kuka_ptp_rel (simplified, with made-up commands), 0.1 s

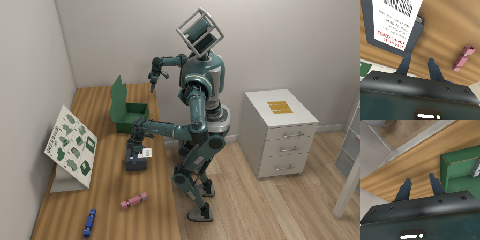R joints 51 51 -52 130 62 -102 62, 393 -198 150, 24 2 -97, -5 100 1, 47. L joints 111 105 -121 119 71 -73 46, 334 493 113, 22 10 -97, -47 88 -1, 44. Torso joints 386. Base. Camera -89 1559 1119, 13 -81 -56, -99 -16 -1

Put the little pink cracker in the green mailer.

R: PTP_REL {A1 0.05, A2 -0.02, A3 0.02, A4 0.03, A5 0.04, A6 -0.07, A7 0.04}
L: PTP_REL {A1 0.19, A2 1.98, A3 0.89, A4 -2.83, A5 0.56, A6 -0.15, A7 -3.48}
L: GRIP(47.1)
